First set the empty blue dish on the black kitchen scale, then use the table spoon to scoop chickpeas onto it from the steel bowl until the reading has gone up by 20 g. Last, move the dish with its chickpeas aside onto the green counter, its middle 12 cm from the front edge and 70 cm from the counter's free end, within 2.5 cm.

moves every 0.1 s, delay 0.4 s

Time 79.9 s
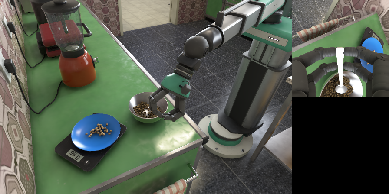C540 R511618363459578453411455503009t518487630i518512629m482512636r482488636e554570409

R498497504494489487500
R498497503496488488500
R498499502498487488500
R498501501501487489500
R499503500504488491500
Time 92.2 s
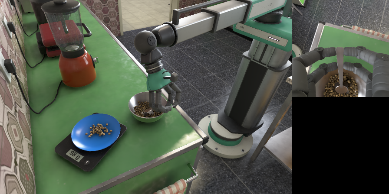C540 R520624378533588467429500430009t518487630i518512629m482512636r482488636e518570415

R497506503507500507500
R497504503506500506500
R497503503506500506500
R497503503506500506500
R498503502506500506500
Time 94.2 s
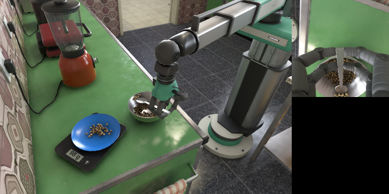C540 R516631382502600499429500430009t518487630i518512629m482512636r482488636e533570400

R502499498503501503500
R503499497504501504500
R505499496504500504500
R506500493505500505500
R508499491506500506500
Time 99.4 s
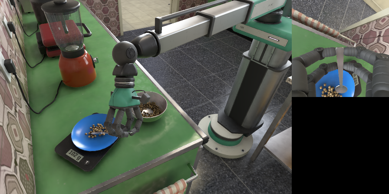C540 R483621346499583444441454433009t518487630i518512629m482512636r482488636e503570396

R511512497513497506500
R511512497515497507500
R511511498516497507500
R511508499516497507500
R513506501515496506500
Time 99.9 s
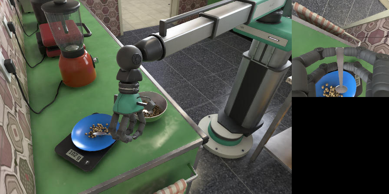C540 R486625345496589456445461426009t518487630i518512629m482512636r482488636e506570390

R515504504514495506500
R520502508512493505500
R526501513510491504500
R534501518508488502500
R540501522506486500500
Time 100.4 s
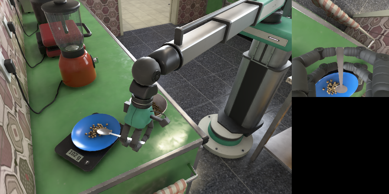C540 R493630345486598483455478413009t518487630i518512629m482512636r482488636e517570375

R541500525505484500500
R541500525504484500500
R541501525504484499500
R539501526504484499500
R534500523504485499500
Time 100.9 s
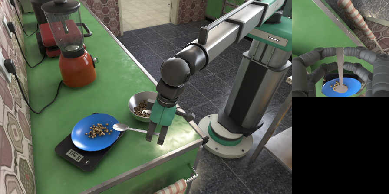C540 R510630355484599495476491403009t518487630i518512629m482512636r482488636e534570376

R528500519503487499500
R519501514502491499500
R511501509502495500500
R505500503501498500500
hold
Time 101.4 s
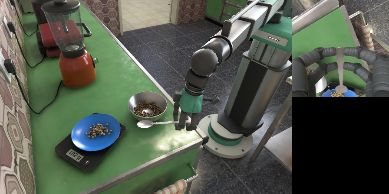C540 R532630368486599498506499400009t518487630i518512629m482512636r482488636e554570388

hold
R500500500
R500505500e499505501
R500513500e499513501
R499521500e499519501
R500526500e499522500
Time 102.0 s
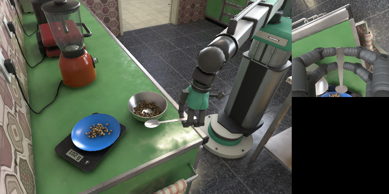C540 R536631371486599499513500401009t518487630i518512629m482512636r482488636e559570392

R500528500e499522500
R500528500e499521500
R500526500e500521501
R500519500e502520501
R500510500
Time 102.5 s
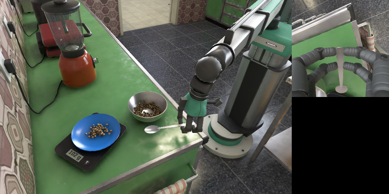C540 R536640371487599499513500401009t518487630i518512629m482512636r482488636e559577392

hold
hold
hold
hold
Rt500503498i500495497m500492496r500508496
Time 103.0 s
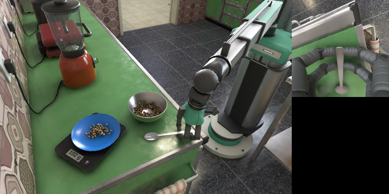C540 R536649371487599499513500401009t518487630i518512629m482512636r482488636e559588392

Rt500501499i500498499m500498499r500502499
Rt500499500i500501500m500501500r500499500
Rt500498500i500502500m500502500r500498500
Rt500497500i500503500m500503499r500497499
Rt500495501i500504500m500505499r500495499
Rt500494501i500507501m500509497r500492497
Rt500497500i500504501m500505496r500495496
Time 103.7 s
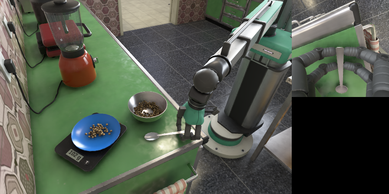C540 R536648371486599499513500401011t518486630i518513629m482514636r482486636e559588392

Ri500501501r500498496
Rt500501500i500500501m500499498
Rm500499499r500501499
hold
hold
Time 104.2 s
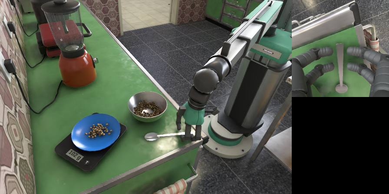C540 R536648371486599499513500401023t518480630i518519630m482521632r482479633e559588392

R500499500
R500495500e500495501
R500488500e500488500
R500481500e500482501
R500475500e501479501
R500472500e502478501
R500473500e501479501
R500472500e501479501
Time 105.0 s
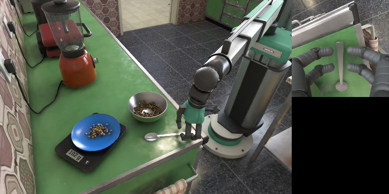C540 R536646371486599499513500401022t518481631i518519631m482520631r482480631e559585392

R500473500e500479501
R500472500e500479501
R500473500e500479501
R500477500e499479500
R500484500e498484500
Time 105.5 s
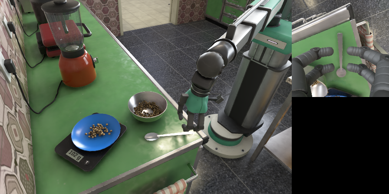C540 R536633371486599498513500401022t518481631i518519631m482520631r482480631e560573392

hold
hold
hold
hold
hold
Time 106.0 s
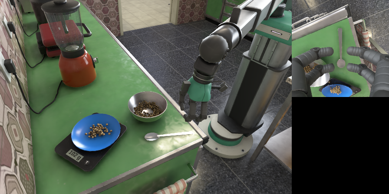C540 R536622371486599499513500401022t518481631i518519631m482520631r482480631e559561392

Rt500496504i500504504m500504504r500496504
Rt500486511i500519513m500518513r500482513
Rt500466517i500539517m500538517r500461517
Rt500453512i500544512m500543512r500457512
Rt500460505i500537503m500537503r500463503
Ri500521498m500521498r500479498
Rt500491498m500510498
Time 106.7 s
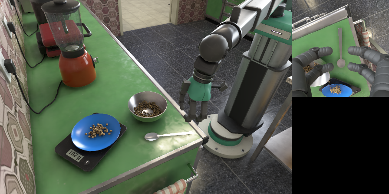C540 R536622371487599498513500401032t518477635i518524636m482525636r482476636e559561392

hold
Rt500502500i500498500m500498500r500502500
R496500502499500500500t500514500i500489500m500488500r500511500
R490500503497501500500t500514500i500488500m500488500r500512500
R481500506494502499500i500489500m500489500r500511500
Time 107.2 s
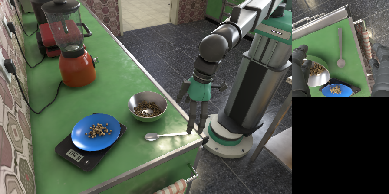C540 R536622371487599498513500401126t518427647i518573647m482573647r482427647e559561392

R473499509491503499500t500506500i500489500m500489500r500510500
R465498511489504499500t500504500i500489500m500489500r500511500
R460497513488505498500t500505500i500489500m500489500r500511500
R457495514487505498500t500505500i500489500m500489500r500511500
R457494514486505499500t500507500i500489500m500489500r500511500
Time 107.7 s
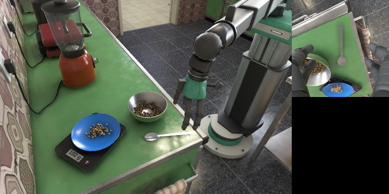C540 R531622373487599494511495401106t518440647i518561647m482561647r482439647e555561396

R457492514486505499500t500508500i500488500m500489500r500511500
R457491513487505499500t500509500i500488500m500488500r500511500
R458490513487505499500t500509500i500488500m500488500r500512500
R459489513487505499500t500509500i500488500m500488500r500512500
R459488514487505499500t500509500i500488500m500488500r500513500
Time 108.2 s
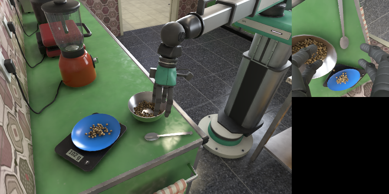C540 R510620379488595472502472404082t518448647i518546647m482545647r482454647e535561414

R459487513487505499500t500512500i500488500m500488500r500513500
R459486513487505499500t500512500i500494500m500494500r500506500
R459485513488505498500t500512500i500495500m500495500r500505500
R463486511489504499500t500503499i500497499m500496499r500504499
R469487509490504499500t500507498i500486496m500486496r500514496
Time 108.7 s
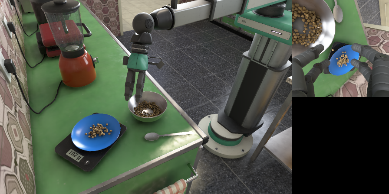C540 R486614387486585450492448415051t518462647i518528647m482528647r482471647e515561432

R478490507492503499500t500505500i500499500m500499500r500501500
R486494505495502500500t500509498i500491497m500491497r500509497
R493497503t500499501i500506502m500506502r500494502
R498499501499500500500t500500501m500505501r500495501
hold
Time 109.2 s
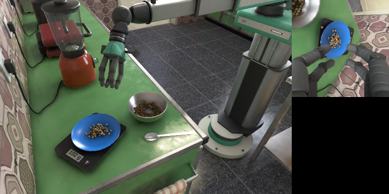C540 R465606393483573433484431429028t518475646i518518646m482518646r482482646e498561446

hold
hold
hold
R500500499
hold
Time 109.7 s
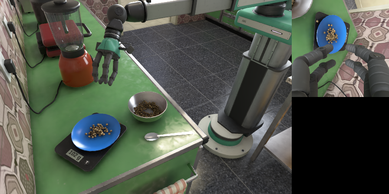C540 R461604395482570430483428433024t518479647i518519647m482519646r482481646e494561449

hold
R500501500
R500503500
R500508500e501509500
R500515500e501515500
R500522500e500520499
R500527500e500522497
R500528500e500522497
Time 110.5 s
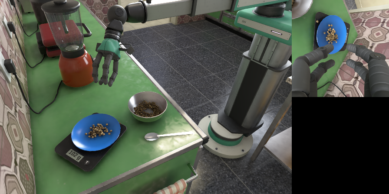C540 R461605394482570430483428433024t518480647i518520647m482520647r482480647e495561449

R500526500e500521498
R500526500e500521499
R500524500e500521500
R500524500e501521500
R500524500e501521500
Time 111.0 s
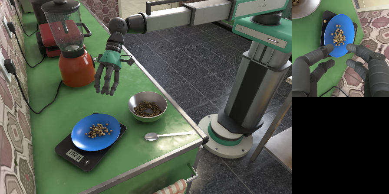C540 R461617394482571432482429431024t518480647i518520647m482520647r482480647e494572448

R500524500e500521499
R500525500e500521499
R500524500e500521500
R500519500e501521502
R500511500e501514502
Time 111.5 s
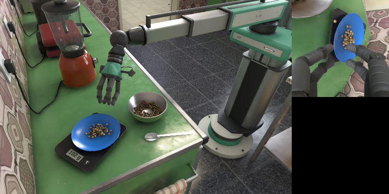C540 R461629394482571431482429432024t518480647i518520647m482520647r482480647e494585448

hold
hold
hold
hold
R499500497
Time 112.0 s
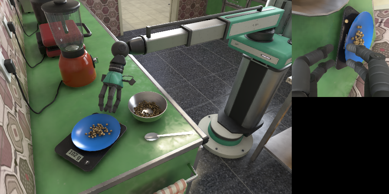C540 R461639394482569430483428433024t518480647i518520647m482520647r482480647e495596448

R499500494
R498501490
R497500488
R496500487
R497500488
R497500490
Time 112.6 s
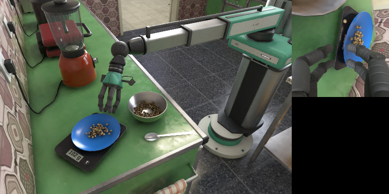C540 R461638393482570430483428433024t518480647i518520647m482520647r482480647e494596447

R498500493
R499500496
hold
hold
hold
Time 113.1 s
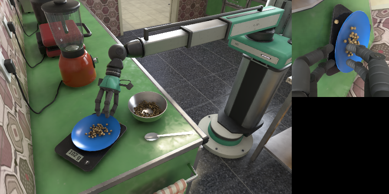C540 R459638387482570430483428433024t518480647i518520647m482520647r482480647e492596441

hold
hold
R500500501
hold
hold
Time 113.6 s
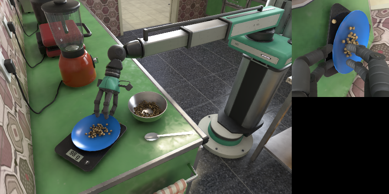C540 R459638386482570430483428433024t518480647i518520647m482520647r482480647e492596440

hold
R500501501t500506500i500495500m500495500r500505500
R500502501501501500500
R500502501t500506500i500494500m500495500r500505500
R501502501501500500500t500506500i500494500m500495500r500505500
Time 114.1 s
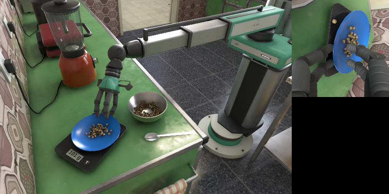C540 R459638386482570430483428433024t518480647i518520647m482520647r482480647e492596440

R501502502501500500500t500506500i500494500m500495500r500505500
R500502502501500499500t500506500i500494500m500495500r500505500
R500502501t500506500i500494500m500495500r500505500
R500501500501500500500t500506500i500494500m500495500r500505500
R500501500t500501499i500499499m500495500r500505500
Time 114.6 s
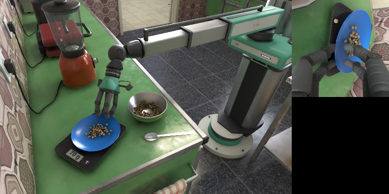C540 R459639386482571432482429432011t518487647i518514647m482514647r482485647e492596440

Rt500503498i500496498m500499499r500502499
Rt500512494i500484492m500487493r500513493
Rt500520490i500472485m500475486r500525486
Rt500525485i500465478m500468479r500532479
Rt500524486m500469481r500531480
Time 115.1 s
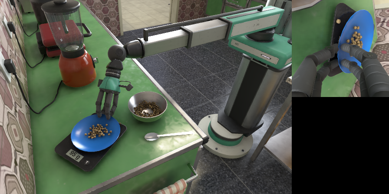C540 R459640387482572433482431430000t518493648i518509648m482509647r482491647e492596440

R500500500m500470481
R500498500498500500500i500467479
R500495500496500501500
R500492501495500501500
R501490501493500502500
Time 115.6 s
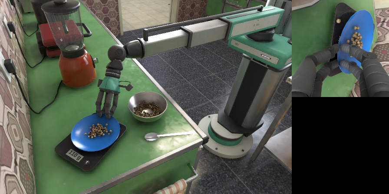C540 R459640387482572433482431430000t519494647i518507646m482506645r482493646e492596440

R500488501492500502500
R500487501492500502500
R500487501492500502500
R500487500492500502500t500522487i500466478r500529482
R500489500493500501500
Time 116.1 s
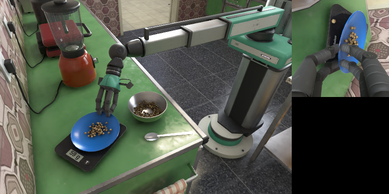C540 R459636387481566427483425436000t519495646i518507647m482506645r482493645e493596443

R500492500495500501500
R500495500497500501500
hold
hold
Ri500465477r500529483
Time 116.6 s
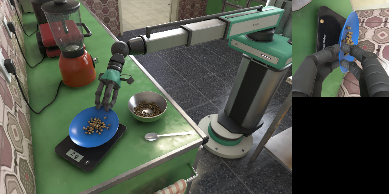C540 R459629387479555419486416447000t519496646i518508647m482506646r482494645e494596448

hold
hold
hold
hold
hold
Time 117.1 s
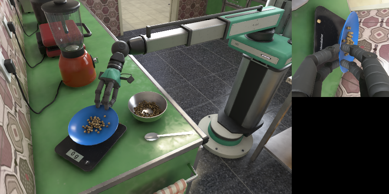C540 R459628387478553418487415449000t519496646i518508647m482506646r482493645e495596449

hold
hold
hold
hold
R501499503499500500500
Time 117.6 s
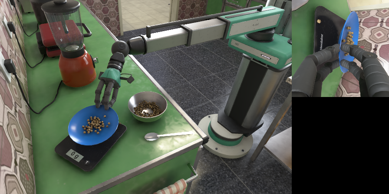C540 R459628387478553418487415449000t519495646i518508647m482506646r482493645e495596449

R502498507498500500500
R503496512
R505495517497500501500
R506494524497500501500
R507495529497500501500
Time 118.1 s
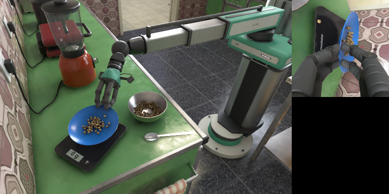C540 R459628387478553418487415449000t519495646i518508647m482506646r482493645e495596449

R509495534497500500500i500464476r500528484
R511496539497500500500
R511497541
R511499542
R512500543
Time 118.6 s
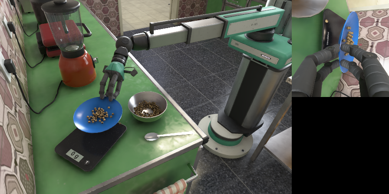C540 R462626398478549416488413453000t519495646i518508647m482506646r482493645e499596460

R512500543
R511500543
R511500543
R512500544500501500500
R512500544
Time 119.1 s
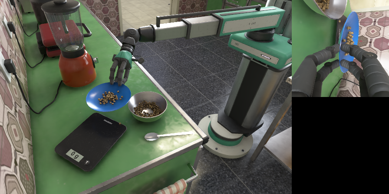C540 R469624421478547415488412455000t519495646i518508647m482506646r482493645e506596482

R511500543
R511500543
R512499543
R512499543499501500500
R511500543t499521488i500464475m500470480
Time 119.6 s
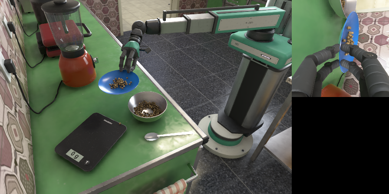C540 R476624446477547415487412455000t519495646i518508647m482506646r482493645e515596503

R509501543
R505501542
R501500540
R496500538501501500500
R491501537
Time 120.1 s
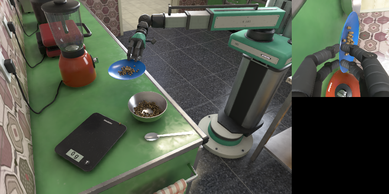C540 R483624470476547415487412455000t519495646i518508647m482506646r482493645e522596524

R486501536501501500500
R482502535
R479502533501501500500
R477503532
R478503532501501499500i500463474r500527485
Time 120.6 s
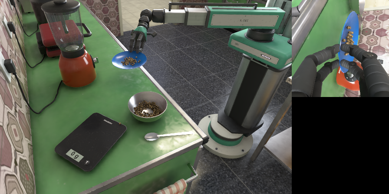C540 R483625492475547415487412455000t518495646i518508647m482506646r482493645e523596543

R479503530502501499500
R480503529503500500500
R481504527503500500500
R483505524502501499500
R486504520502501499500
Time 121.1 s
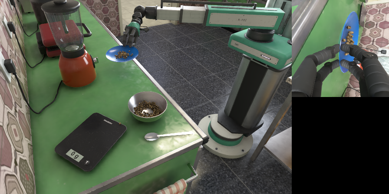C540 R472626511475549416485413454000t518495646i518508647m482506646r482493645e512596559

R489504517502500499500
R491503513502500500500
R494502508502500500500
R496501505
R498500503
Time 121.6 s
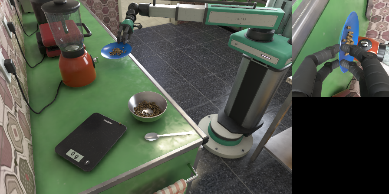C540 R462629526475553419484415449000t518495646i518508647m482506646r482493645e502596570

hold
hold
hold
hold
hold
